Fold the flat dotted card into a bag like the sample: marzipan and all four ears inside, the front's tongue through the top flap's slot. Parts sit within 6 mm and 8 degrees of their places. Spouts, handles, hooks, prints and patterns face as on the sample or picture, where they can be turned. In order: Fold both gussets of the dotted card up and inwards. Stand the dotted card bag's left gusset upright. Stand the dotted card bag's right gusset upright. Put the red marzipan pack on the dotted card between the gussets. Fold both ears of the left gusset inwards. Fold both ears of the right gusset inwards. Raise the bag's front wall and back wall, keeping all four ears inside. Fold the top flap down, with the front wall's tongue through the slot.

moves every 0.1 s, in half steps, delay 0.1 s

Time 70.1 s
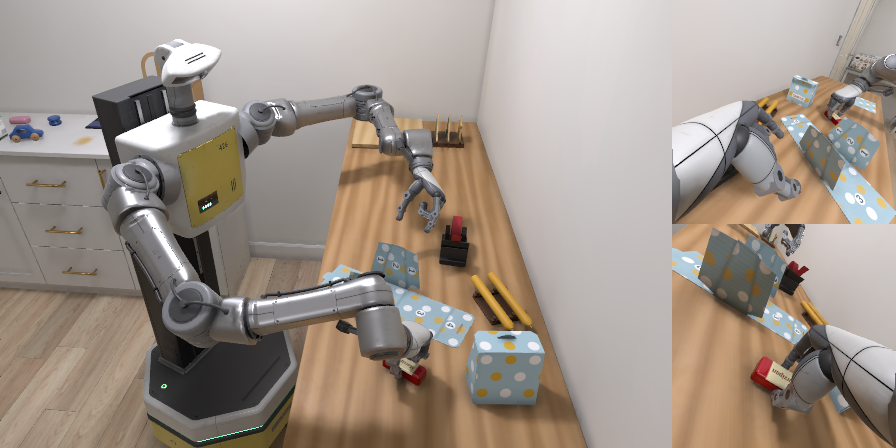C533 R533699422504600506564493577018t514525634i517572635m507547571r489545563e433659418 L548673516452571448426500568048t512493634i516405635m507453580r489456572e522639644

hold
Rt500508499m500501498r500501499
hold
hold
R498486501
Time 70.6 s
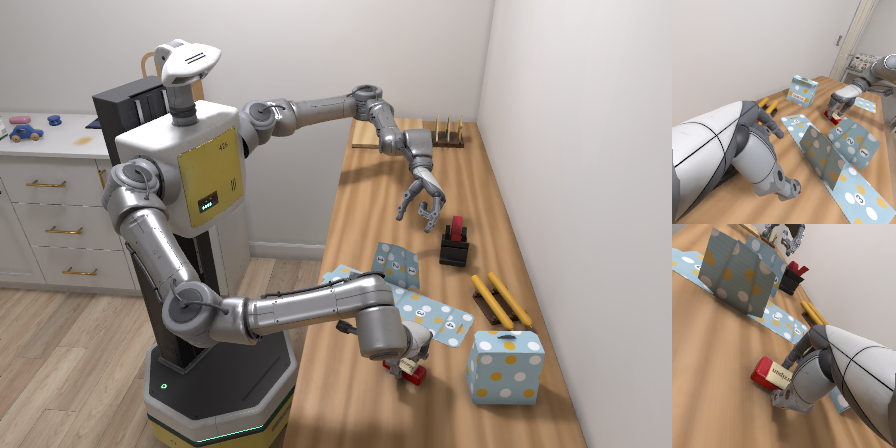C533 R533699422504600506564493577019t514525634i517572635m507548568r489546560e433659418 L548673516452571448426500568048t512493634i516405635m507453580r489456572e522639644

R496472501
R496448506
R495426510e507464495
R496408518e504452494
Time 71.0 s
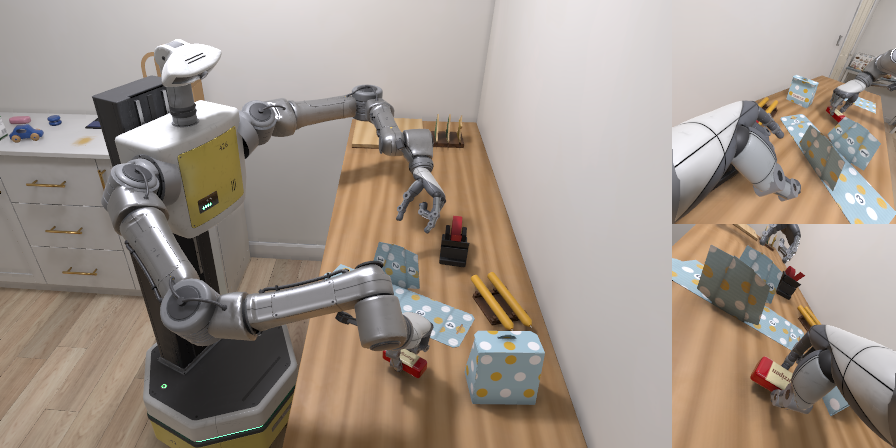C533 R532689423504600506563493577019t514525634i517572635m507548567r489546560e433654417 L548673516452571448426500568048t512493634i516405635m507453580r489456572e522639644

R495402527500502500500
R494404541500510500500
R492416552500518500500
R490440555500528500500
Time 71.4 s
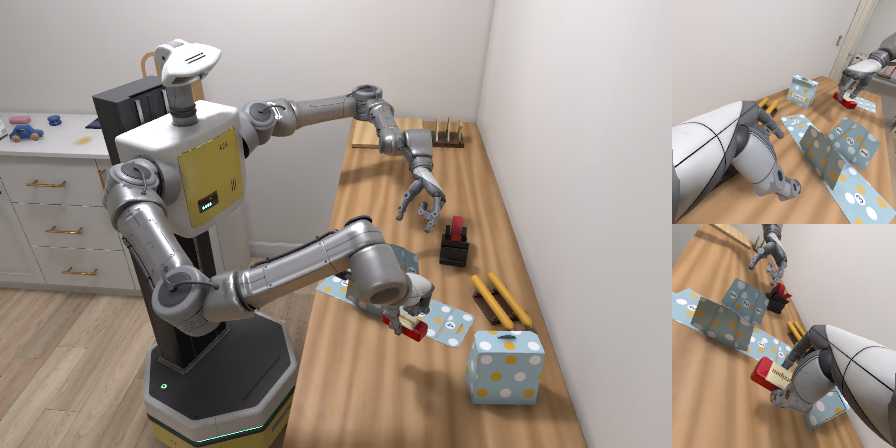C533 R532672430504600505567493574019t514525634i517572635m507548567r489546560e432647415 L548673516452571448426500568048t512493634i516405635m507453580r489456572e522639644

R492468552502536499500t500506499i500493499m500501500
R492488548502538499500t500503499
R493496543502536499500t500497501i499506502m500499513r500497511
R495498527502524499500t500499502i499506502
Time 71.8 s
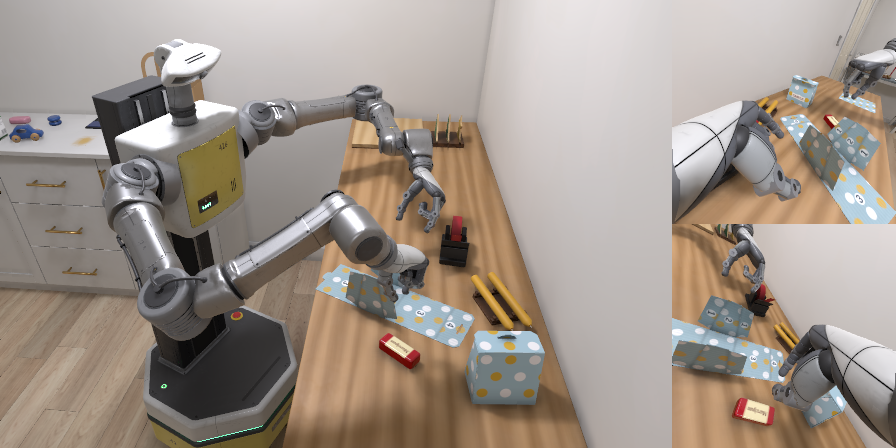C533 R531665440505600503584494554007t516533633i517564634m507549568r489546560e427646412 L548673516452571448426500568048t512493634i516405635m507453580r489456572e522639644

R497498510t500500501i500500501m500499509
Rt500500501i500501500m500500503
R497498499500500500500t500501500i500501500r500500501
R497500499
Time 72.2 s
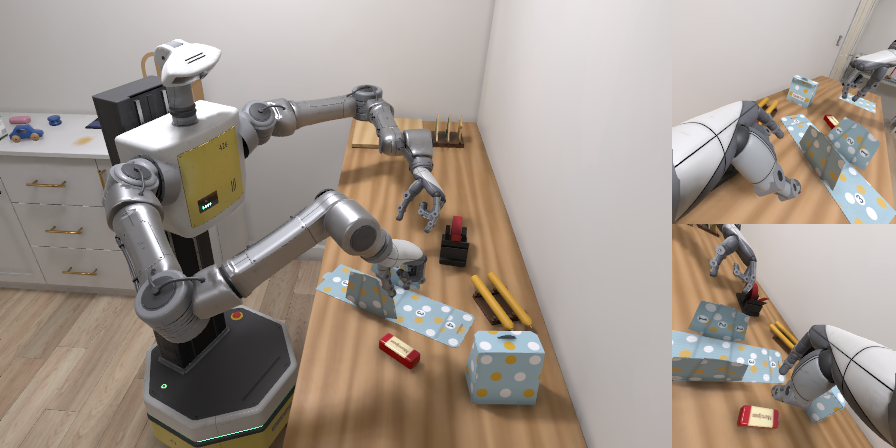C533 R530665443506600504588493547010t515532635i517569635m507547580r489543571e426647411 L548673516452571448426500568048t512493634i516405635m507453580r489456572e522639644

R497504497500496500500t500500499
R497512492500494500500t499497500i499504500
R498516490500492500500t500499500i500501500
R498520490500490500500t500496500i500504500
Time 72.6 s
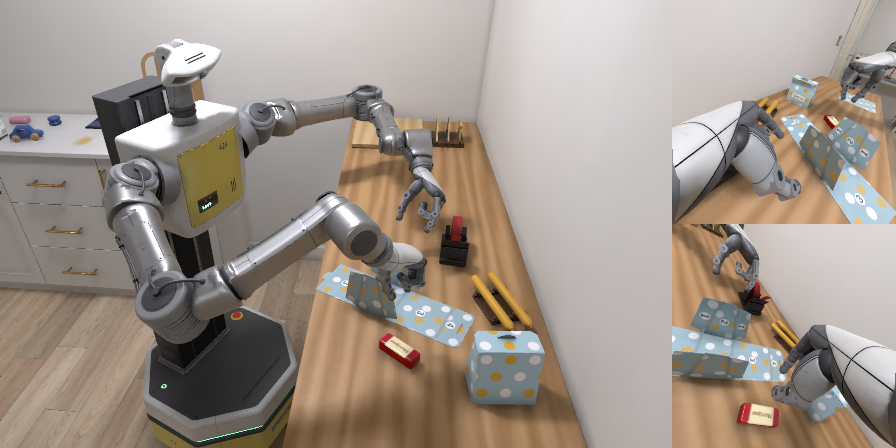C533 R530668441506600504586493551012t515530634i516571635m507547581r489543571e426648411 L548673516452571448426500568048t512493634i516405635m507453580r489456572e522639644

R498520488499490498500t500499500i500501500
R498520488499490498500t499496500i499504500
R498518488500490500500t500499500i500501500
R500518487500490500500t500496500i500504500
